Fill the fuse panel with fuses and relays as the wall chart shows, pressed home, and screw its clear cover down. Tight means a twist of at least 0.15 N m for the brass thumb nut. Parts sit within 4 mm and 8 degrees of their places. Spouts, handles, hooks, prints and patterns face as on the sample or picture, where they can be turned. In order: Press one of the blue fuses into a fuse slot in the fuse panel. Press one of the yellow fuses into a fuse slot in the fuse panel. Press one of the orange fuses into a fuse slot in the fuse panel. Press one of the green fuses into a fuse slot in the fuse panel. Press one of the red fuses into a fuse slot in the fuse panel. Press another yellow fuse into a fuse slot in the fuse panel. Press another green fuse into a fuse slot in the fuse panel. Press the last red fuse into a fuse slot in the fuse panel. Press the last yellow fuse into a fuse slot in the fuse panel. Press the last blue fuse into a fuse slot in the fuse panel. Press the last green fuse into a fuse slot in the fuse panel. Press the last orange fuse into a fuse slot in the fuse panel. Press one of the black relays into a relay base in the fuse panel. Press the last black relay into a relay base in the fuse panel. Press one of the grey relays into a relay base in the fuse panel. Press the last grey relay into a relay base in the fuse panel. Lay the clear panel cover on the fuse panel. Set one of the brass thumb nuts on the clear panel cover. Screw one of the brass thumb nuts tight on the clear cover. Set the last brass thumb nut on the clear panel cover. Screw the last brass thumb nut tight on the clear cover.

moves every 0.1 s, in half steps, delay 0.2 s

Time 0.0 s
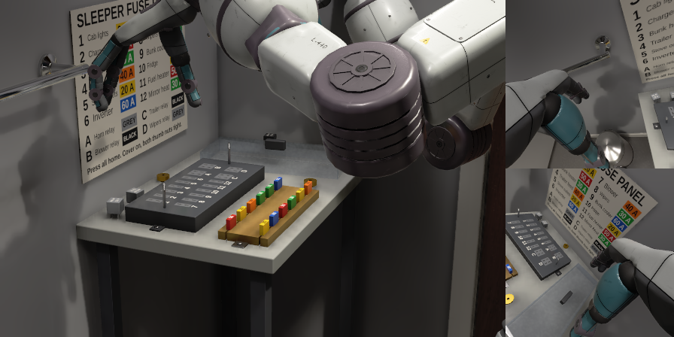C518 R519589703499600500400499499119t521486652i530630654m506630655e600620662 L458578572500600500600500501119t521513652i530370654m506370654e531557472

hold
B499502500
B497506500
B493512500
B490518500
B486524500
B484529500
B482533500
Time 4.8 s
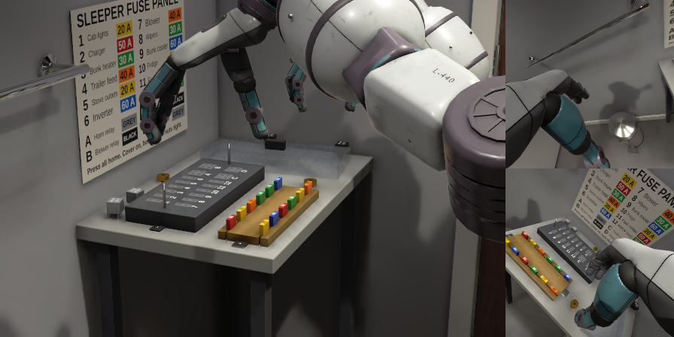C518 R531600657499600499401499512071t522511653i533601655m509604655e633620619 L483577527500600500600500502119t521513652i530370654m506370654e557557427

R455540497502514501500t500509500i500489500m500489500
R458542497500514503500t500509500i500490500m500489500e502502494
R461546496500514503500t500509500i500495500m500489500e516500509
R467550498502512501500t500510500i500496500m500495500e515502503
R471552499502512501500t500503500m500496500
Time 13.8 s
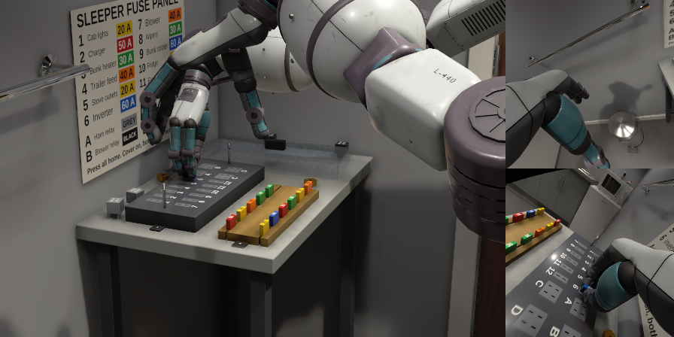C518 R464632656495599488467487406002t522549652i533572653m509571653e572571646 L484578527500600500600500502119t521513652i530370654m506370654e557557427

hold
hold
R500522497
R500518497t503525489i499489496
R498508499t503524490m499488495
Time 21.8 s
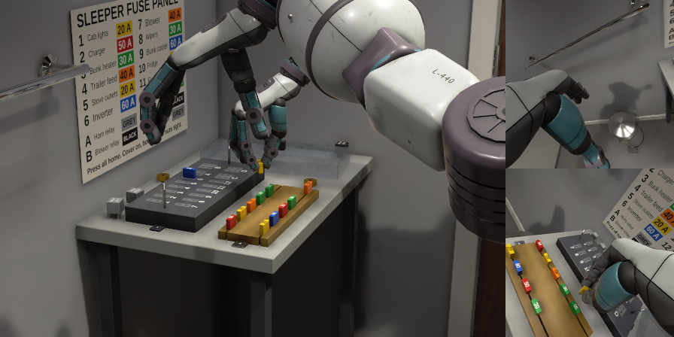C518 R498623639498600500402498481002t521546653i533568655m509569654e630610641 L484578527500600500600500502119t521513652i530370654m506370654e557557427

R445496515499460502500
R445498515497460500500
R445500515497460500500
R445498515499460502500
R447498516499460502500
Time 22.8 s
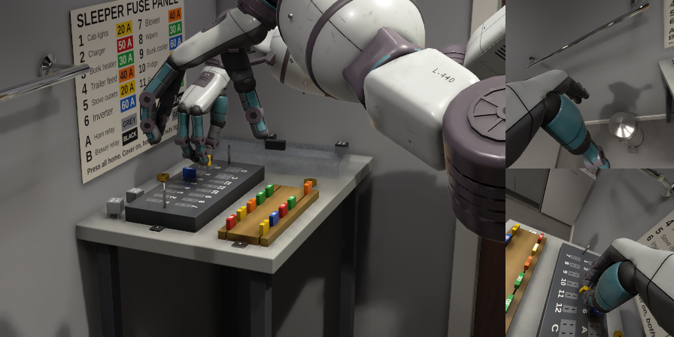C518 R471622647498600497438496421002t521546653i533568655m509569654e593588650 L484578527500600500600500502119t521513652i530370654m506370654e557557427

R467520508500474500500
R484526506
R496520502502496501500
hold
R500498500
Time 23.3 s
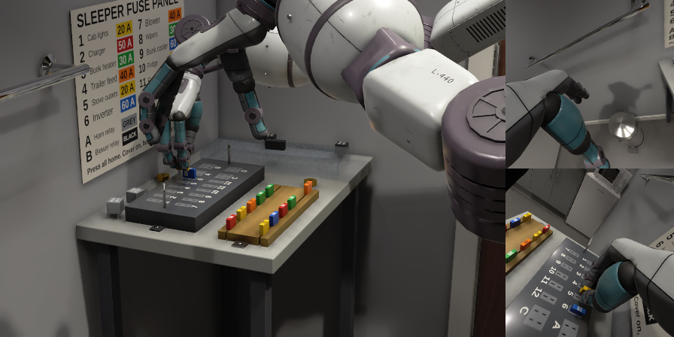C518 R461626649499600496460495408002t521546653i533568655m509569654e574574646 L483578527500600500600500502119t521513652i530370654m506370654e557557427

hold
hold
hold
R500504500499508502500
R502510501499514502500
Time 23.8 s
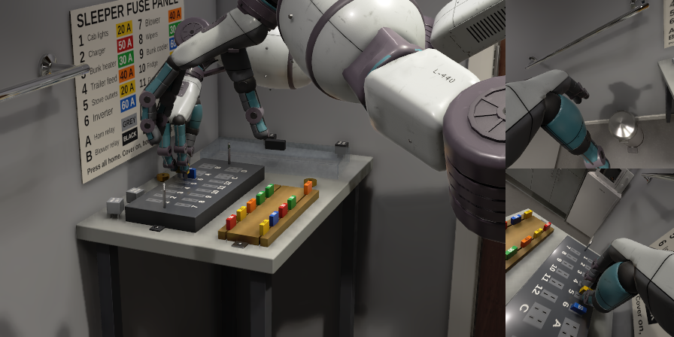C518 R461627649498600496461496408002t521546653i533568655m509569654e574575646 L484578527500600500600500502119t521513652i530370654m506370654e557557427

R502512501499512502500
R500508500
R500512500
R500516500
R500512500
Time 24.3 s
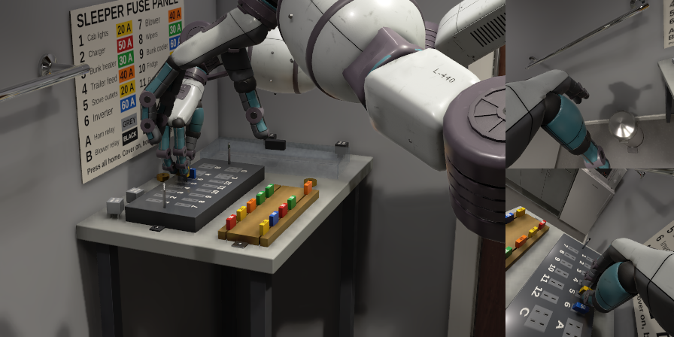C518 R461629649496600496455495411002t521546653i533568655m509569654e577577646 L484578527500600500600500502119t521513652i530370654m506370654e557557427

hold
hold
R500512500t504526489i498485494m499487493
R500520500t504529488i498484493m499486493
R500526500i497484493
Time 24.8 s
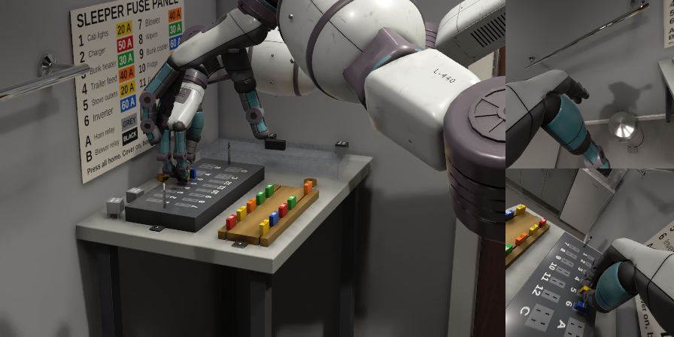C518 R461631649496600496455495411002t521546653i533568655m509570654e577578645 L484578527500600500600500502119t521513652i530370654m506370654e557557427

R500526500m498485493
R500524500
Rt504530487
hold
hold
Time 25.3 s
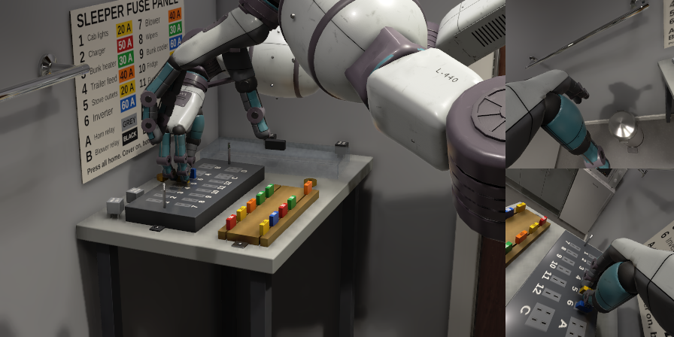C518 R461632649496600496455495411002t521546652i534567655m508569654e577577645 L484578527500600500600500502119t521513652i530370654m506370654e557557427

hold
R500512500t504528488i496485494m500487493
R500504500t503521492i497489495m500490495
R500502500t501507498i500496499m499496499
Rt501500500i501500500m499500500
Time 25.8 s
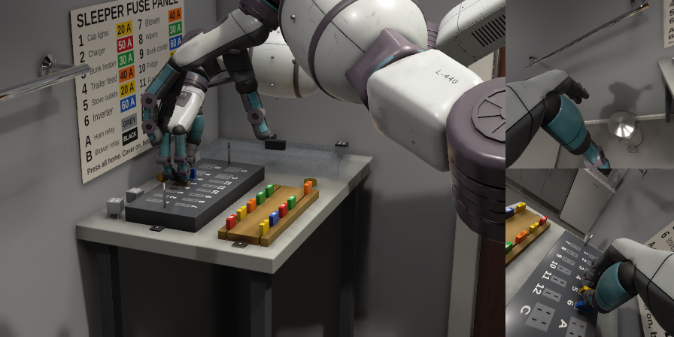C518 R461632649496600496455495411002t521546652i533567655m509569654e577578645 L484578527500600500600500502119t521513652i530370654m506370654e557557427

R500502500t500499500m499500500
Ri500501500m500501500
Rt500499500
Rt500497500i500503500m500503500
Rt500494500i500507499m500505499
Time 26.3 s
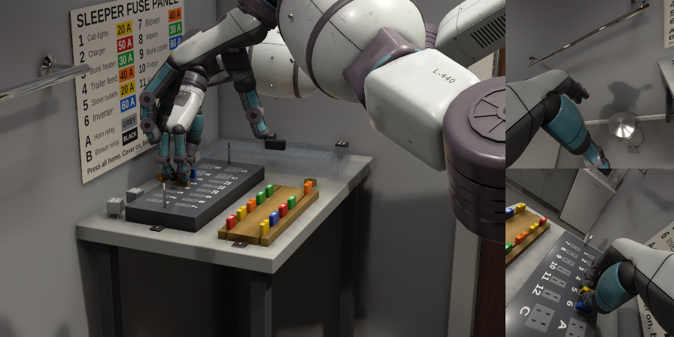C518 R461632649496600496455495411005t521544653i534569655m508571655e577578645 L484577527500600500600500502119t521513652i530370654m506370654e557557427

Rt500492501m500505500
Rt500491501i500505500m501503500
R502500504t500491501
R504486505t500491501
R505470506500502500500t500488501i500502500m500502500
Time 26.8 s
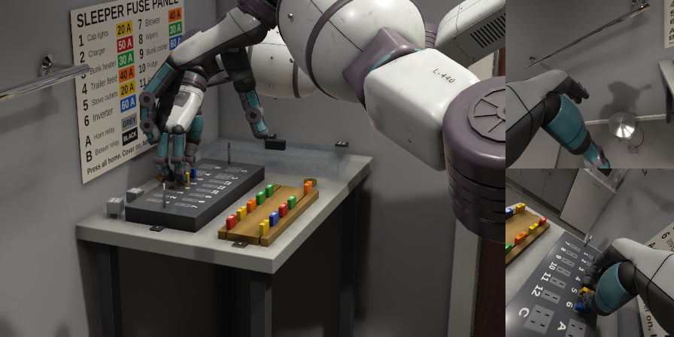C518 R461632648496600496455495411014t521542652i534576654m509576654e577578645 L483578527500600500600500502119t521513652i530370654m506370654e557557427

R523460506500514500500t501488502m500503500
R541466505500528500500t500489502
R556478501500538500500t500498501
R560482499500540500500t500506500
R563488498498540499500t500508499
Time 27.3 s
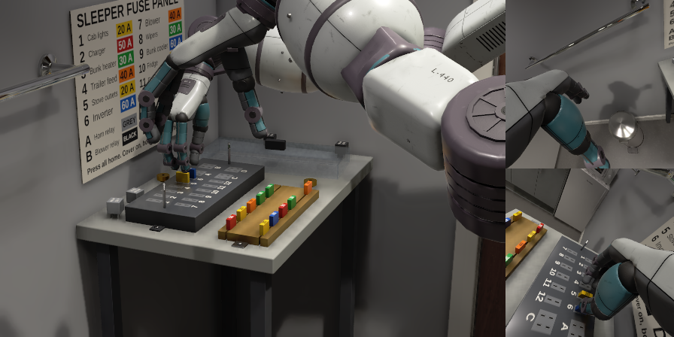C518 R465626649496600497447495416029t522530654i534578654m509579654e584582648 L483578527500600500600500502119t521513652i530370654m506370654e557557427

R564494499498540499500e593552507
R564498499501540498500
R563498498501540498500
R562498500501542498500
R563500501498542499500
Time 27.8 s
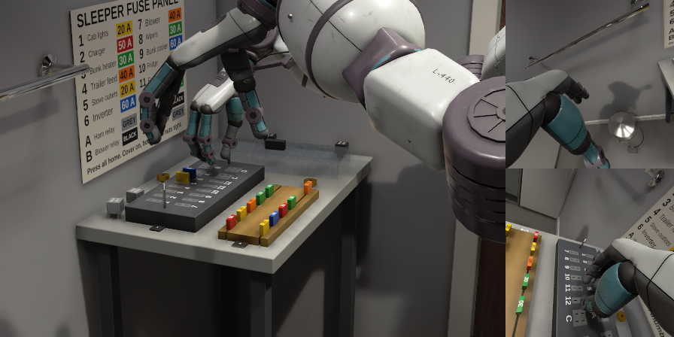C518 R480623649496600498421496439022t522536653i534579654m509579654e608596652 L484578527500600500600500502119t521513652i530370654m506370654e557557427

R564504499498540499500
R563504498501540498500e571536477
R563504498501540498500e565536470
R563504498501540498500e563534467
R563506498500540497500
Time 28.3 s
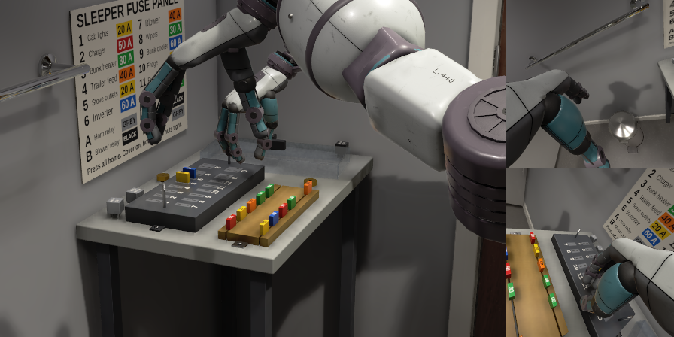C518 R496622650496600500404496472022t522536653i534579654m509579654e629605650 L484578527500600500600500502119t521513652i530370654m506370654e557557427

R562506500500540497500
R562512500500540497500
R560514499501540498500
R558516497502540497500
R557518499501538496500
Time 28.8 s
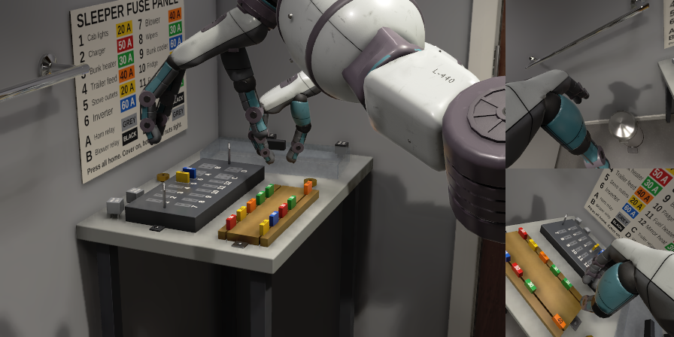C518 R512624650497600500400497507022t522536653i534579654m509579654e645613640 L484578527500600500600500502119t521513652i530370654m506370654e557557427

R547520499500532497500
R536520498500526497500
R520512500501516498500
R507506500
hold
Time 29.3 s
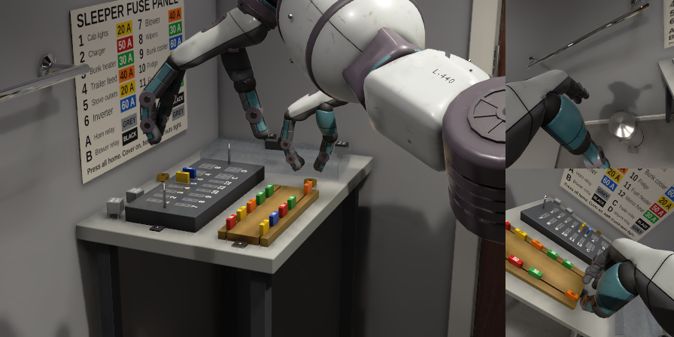C518 R525628649498600500407498537022t522536653i534579654m509579654e655619628 L484578527500600500600500502119t521513652i530370654m506370654e557557427

hold
hold
R495510487
R489518475
R488526472
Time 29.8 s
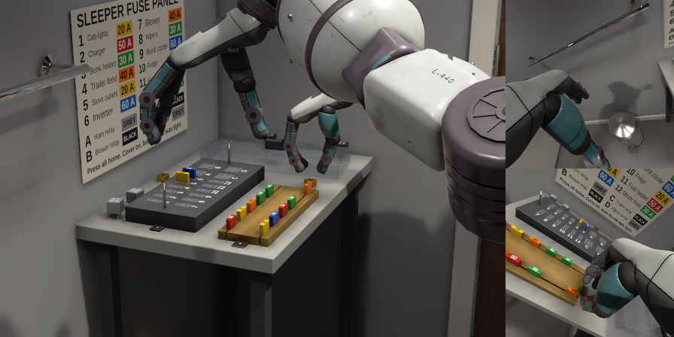C518 R526629650499600500408499539022t522536653i534579654m509579654e656619627 L484578527500600500600500502119t521513652i530370654m506370654e557557427

R491526479i499499500m500499500
R495526489t500499500i499500500m500500501
R498524496t500506499i499497499m500497499
R501516498t500501500i500499500m500499500
Ri500501500
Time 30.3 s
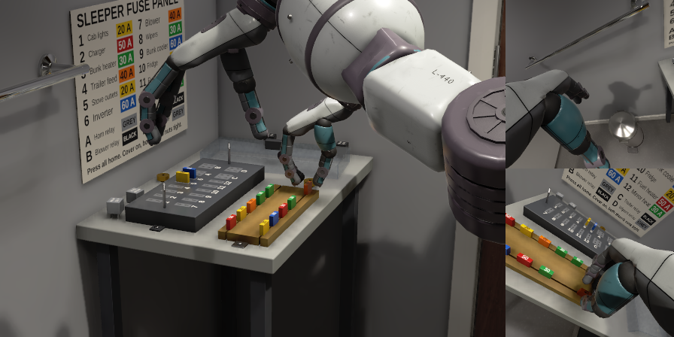C518 R523634644499600500408499539022t522536653i533578654m509579655e656621623 L483578527500600500600500502119t521513652i530370654m506370654e557557427

Rt501507498i500497499m500495498
Rt500500501i501500500m500499500
Rt500502501i500498501m500497501
Rt499501501i500498501m500497501
Rt500504500i500496500m500495500
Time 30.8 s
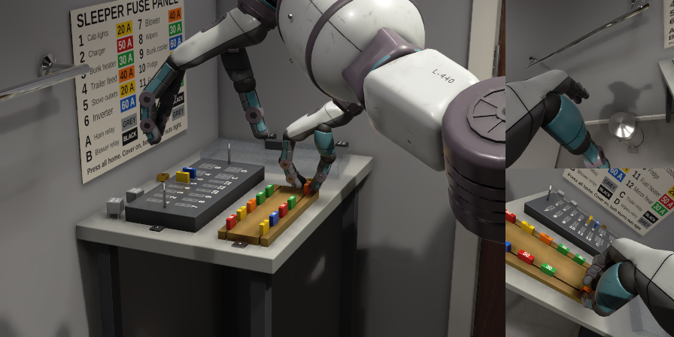C518 R524636644499600500408499539013t522542652i533576654m509575653e656621623 L484578527500600500600500502119t521513652i530370654m506370654e557557427

Rt500505500i500495500m500495500
Rt500505500i500495500m500495500
Rt499500500i500495500m500495500
Rt500505498i500498499m500497498
Rt501516494i499494497m499494496
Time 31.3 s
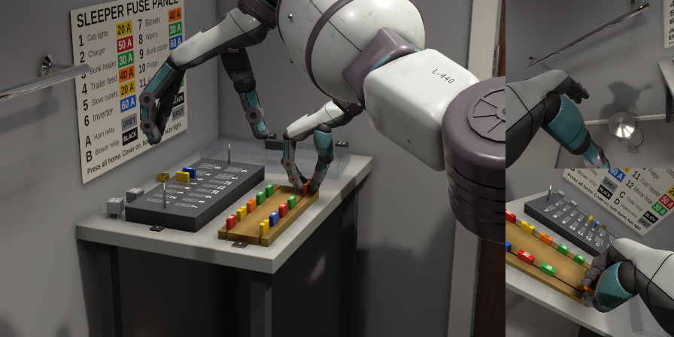C518 R524636644499600500408499539006t522544654i534571655m509570655e656621623 L484578527500600500600500502119t521513652i530370654m506370654e557557427

Rt503526491i498491496m499491495
Rt503526490i497489496m499489495
hold
Rm499488494
Rt503524491i498488495
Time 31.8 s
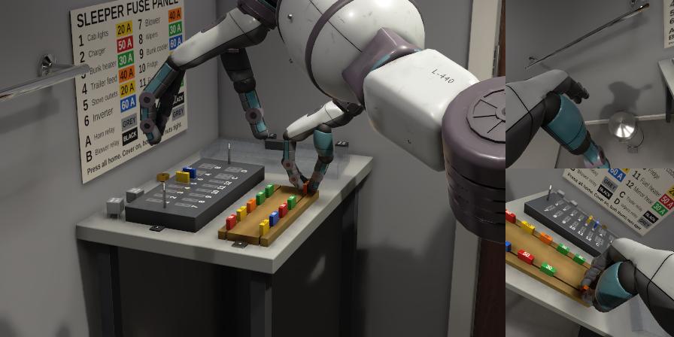C518 R524636644499600500408499539003t522547653i534570654m509569654e656621623 L484578527500600500600500502119t521513652i530370654m506370654e557557427

hold
hold
R497484500
R493466500500496500500
R478458499500482500500
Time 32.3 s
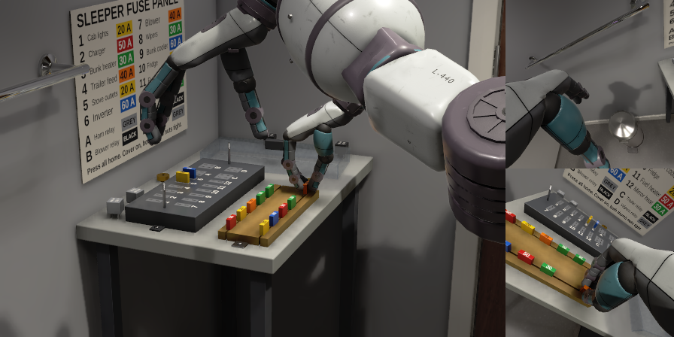C518 R524636644499600500408499539002t522547653i533570654m510569654e656621623 L484578527500600500600500502119t521513652i530370654m506370654e557557427

R466462500500470500500
R452468502500462500500
R447476502500460500500
R443480501499458502500e450472550
R442484498499460502500
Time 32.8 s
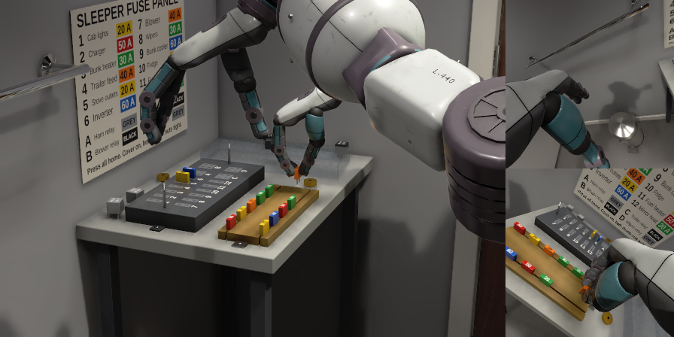C518 R517628644499600501403499523002t522547653i533570654m510569654e649617632 L484578527500600500600500502119t521513652i530370654m506370654e557557427

R440486499499460502500
R441490500499460502500
R440490501498460503500
R440490501498460503500
R438494500499460502500
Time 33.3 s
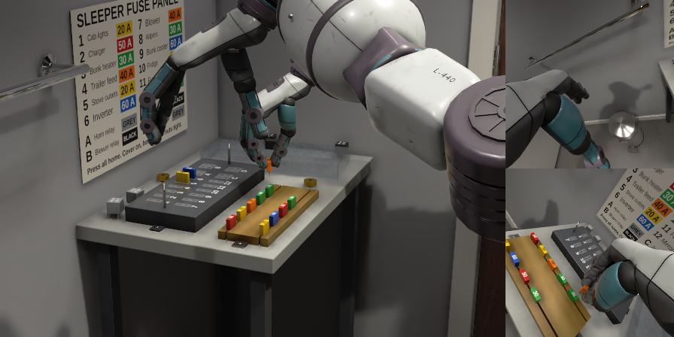C518 R501623644498600500401498484002t522547653i533570654m510569654e633608646 L484578527500600500600500502119t521513652i530370654m506370654e557557427

R440496501499460502500
R440496499499460502500
R440496499499460502500e424468507
R440498499497460500500e418468501
R440500499497460500500e416464497
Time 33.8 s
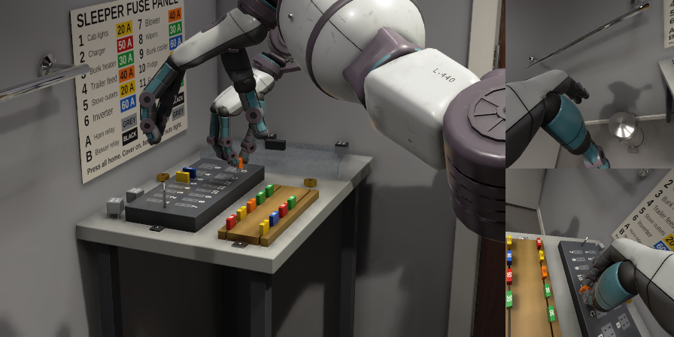C518 R488622644497600499411497454002t522547653i533570654m510569654e619600652 L484578527500600500600500502119t521513652i530370654m506370654e557557427

R440498501499460502500
R438498500499460502500
R441504500499460502500
R442506498499460502500
R441508500499462502500
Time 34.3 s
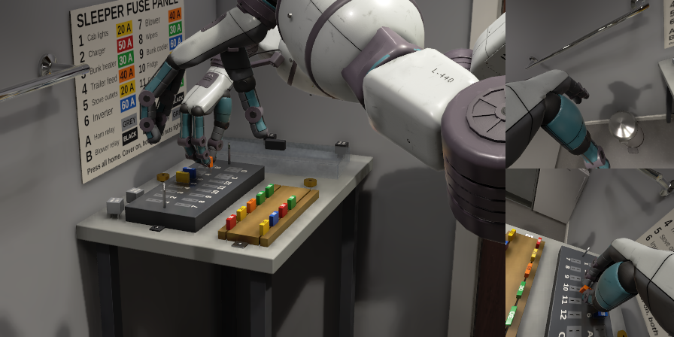C518 R472622643497600497433496426002t522547653i533570654m510569654e597590651 L483577527500600500600500502119t521513652i530370654m506370654e557557427

R447512499499464502500
R464522499500474500500
R481526499
R494520501
R500506503502500501500
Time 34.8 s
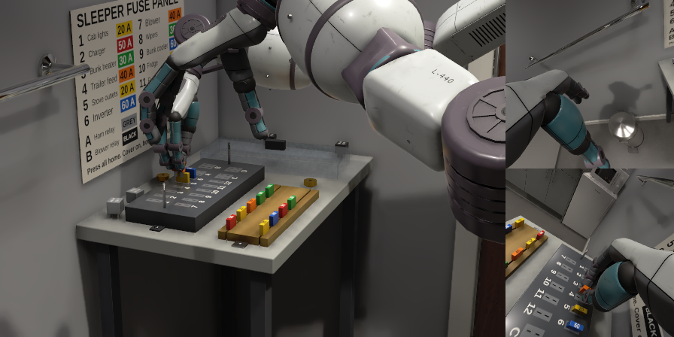C518 R459625643497600495459494409002t522547653i533570654m510569654e575576645 L483578527500600500600500502119t521513652i530370654m506370654e557557427

hold
hold
hold
hold
R500504500500498503500
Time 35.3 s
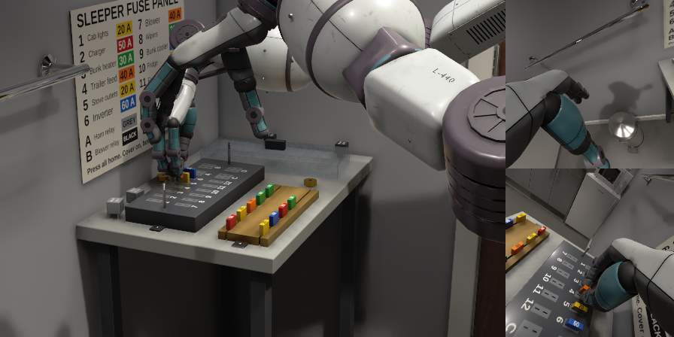C518 R459627643497600496461495408002t522547653i533570654m510569654e573575644 L484578527500600500600500502119t521513652i530370654m506370654e557557427

R500508500501494506500
R500510500i499489496m498487494
R500510500499498502500
R500512500
R500516500
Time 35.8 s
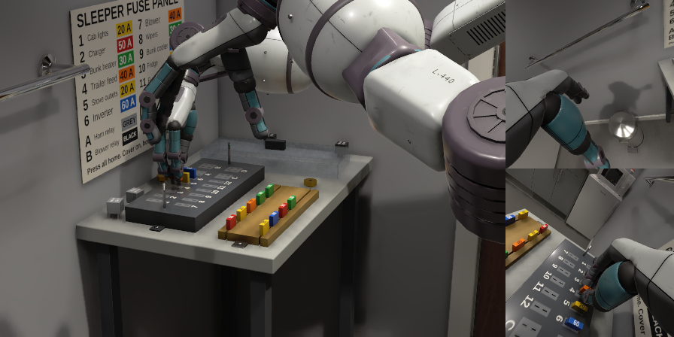C518 R458628643495600496463494407002t522547653i534570654m510569654e574576644 L484578527500600500600500502119t521513652i530370654m506370654e557557427

hold
R500508500
hold
hold
R500512500t504529488i497487495m498485492
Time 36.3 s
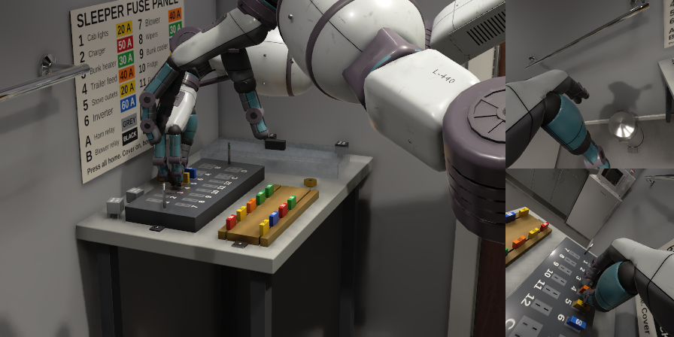C518 R458630643495600495463494407002t522547653i534570654m510569654e573576643 L484578527500600500600500502119t521513652i530370654m506370654e557557427

R500520500t504530487m498484491
R500526500
R500526500
hold
Rt503530487i496486494m496485493
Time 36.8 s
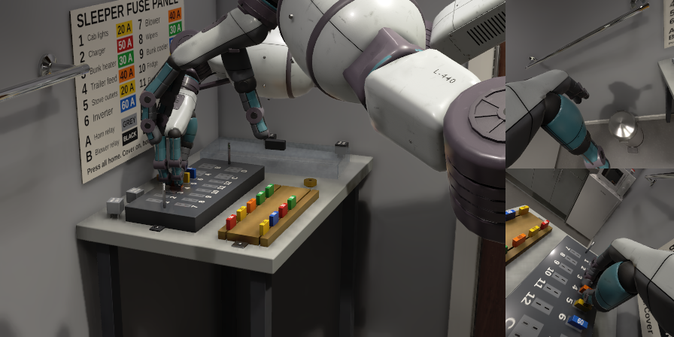C518 R458632643495600495463494407002t522547653i534570654m511569654e573576643 L484578527500600500600500502119t521513652i530370654m506370654e557557427

R500522500
hold
hold
R499512502t504528488i498486495m500486493
R500504500t503521492i499490496m500489495
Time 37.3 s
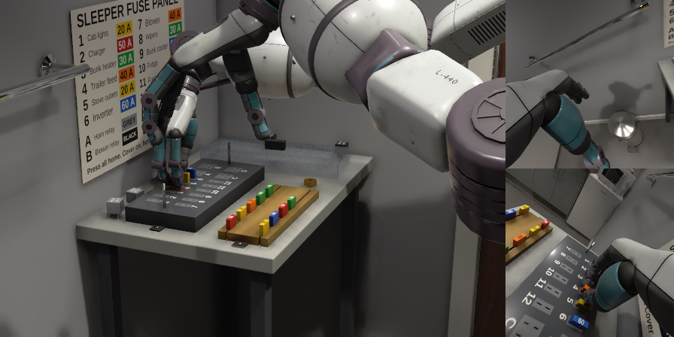C518 R458632643495600496463494407002t521548652i533570654m508569654e573576642 L484578527500600500600500502119t521513652i530370654m506370654e557557427

R500502500t501507498i499496499m500496499
R500502500t499500500i499500500m499500500
Rt499500500i499501500m499501500
Rt500499500
Ri500501499m500501499
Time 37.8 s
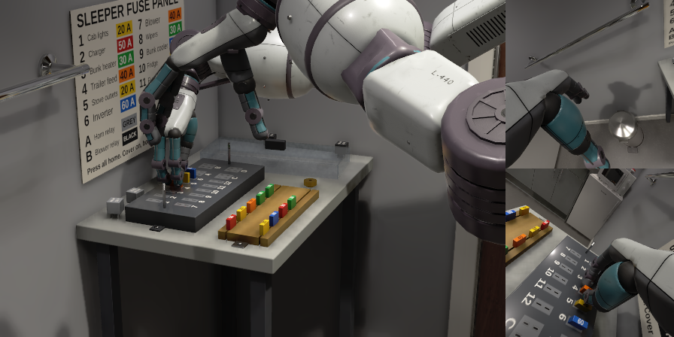C518 R458632643495600496463494407004t521546653i533571655m508571655e574576643 L484578527500600500600500502119t521513652i530370654m506370654e557557427

Rt500496499i500503499m500503499
Rt500493500i500505500m500505500
Rt500491501i501505501
Rt500490501i501502501m501502500
R502500504t500490502m501501500
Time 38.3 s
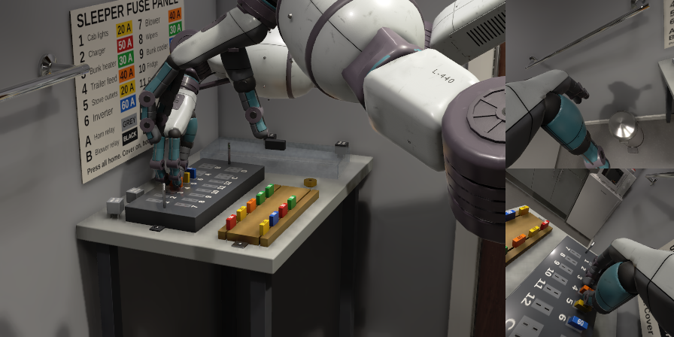C518 R458632642495600496463494407009t521546652i533575654m508574654e573576643 L484577527500600500600500502119t521513652i530370654m506370654e557557427

R501486506t500490502i500499500
R503472507500502500500t500488502i500501500m500502500
R514462508500514500500t500487501i500502500m500503500
R528468505500526500500t500488501
R537478504500534500500t500494501
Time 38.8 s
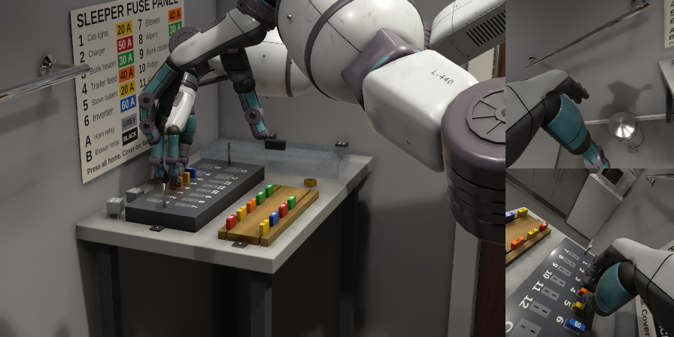C518 R458629642495600496463494407017t522540653i534577655m509577654e574576643 L483578527500600500600500502119t521513652i530370654m506370654e557557427

R539482501498536499500t500504500
R540488499498538499500t500507500
R542494500501540498500
R543496501501540498500t500503500
R543496501498538499500
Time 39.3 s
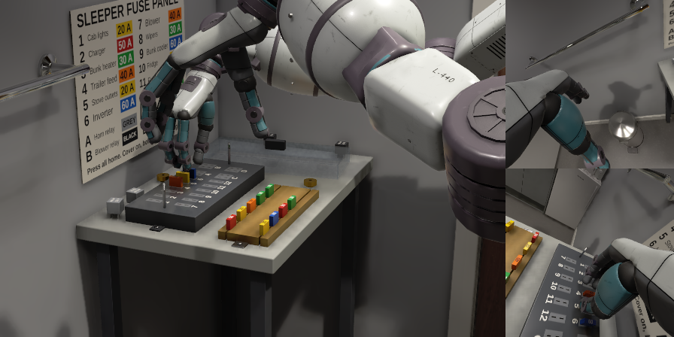C518 R466623643495600497439495421025t521533654i534579655m509580654e591587649 L484577527500600500600500502119t521513652i530370654m506370654e557557427

R543498501498538499500
R544500500501538498500
R543500501501538498500
R543500501500538500500
R543504501500538497500
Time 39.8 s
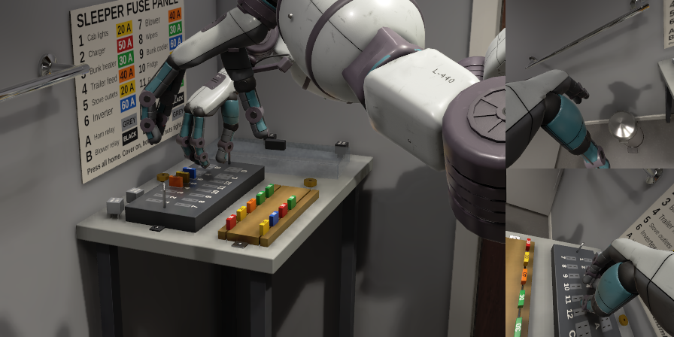C518 R477622644496600499415496447023t522536654i534579655m509580654e608596652 L484578527500600500600500502119t521513652i530370654m506370654e557557427

R543504501500538497500e551532480
R542504500501538498500
R542506500501540498500
R543508501501540498500
R543508501500538497500
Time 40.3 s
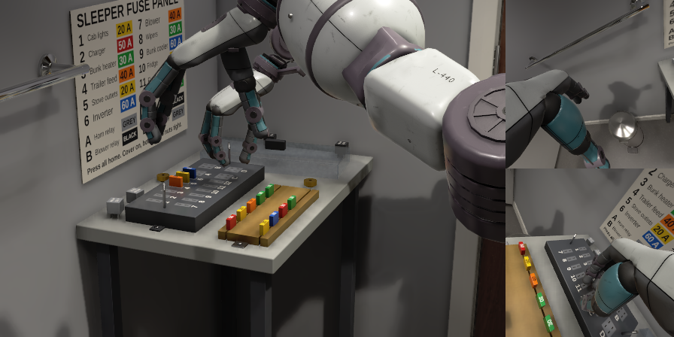C518 R488622644496600500403497478023t522536654i534579655m509580654e622604648 L484577527500600500600500502119t521513652i530370654m506370654e557557427

R542508500500538497500
R540510502501538498500
R540514502501538498500
R539518501501538498500
R533518499500536497500
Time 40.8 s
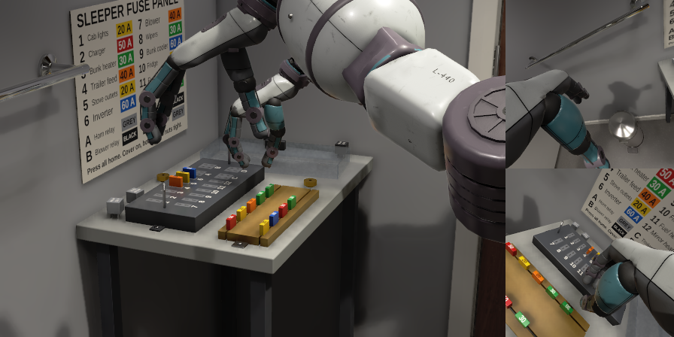C518 R499624645498600500401498512023t522536654i534579655m509580654e633611641 L484578527500600500600500502119t521513652i530370654m506370654e557557427

R524518500500530497500
R514514500501518498500
hold
hold
hold
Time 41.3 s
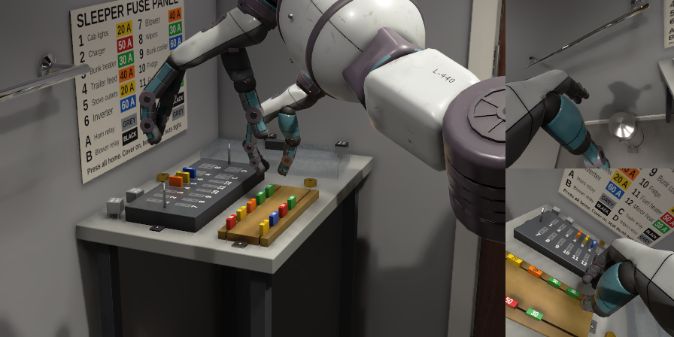C518 R506628645498600500408499539023t522536654i534579655m509580654e639617632 L484578527500600500600500502119t521513652i530370654m506370654e557557427

hold
R495510487
R490518476
R488526472
R491526479t500503500i500498500m500498500
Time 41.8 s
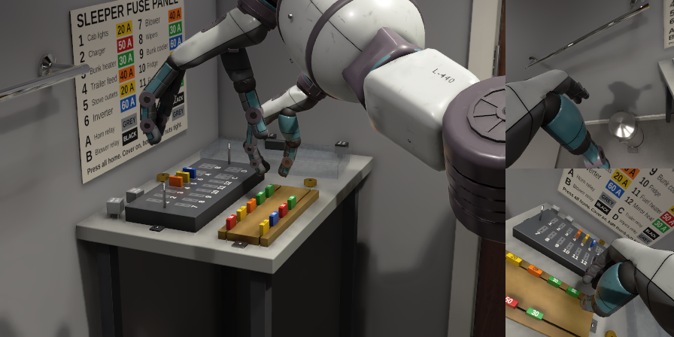C518 R506629645499600500408499539023t522536654i534579655m509580654e639617631 L484578527500600500600500502119t521513652i530370654m506370654e557557427

R497528488t500504499i500499500m500499500
R501524496t501511497i499495499m500495498
R500514500t500501500i500498500m500498500
Rt500505499i500497499m500498499
Rt499496501i501501500m500501501
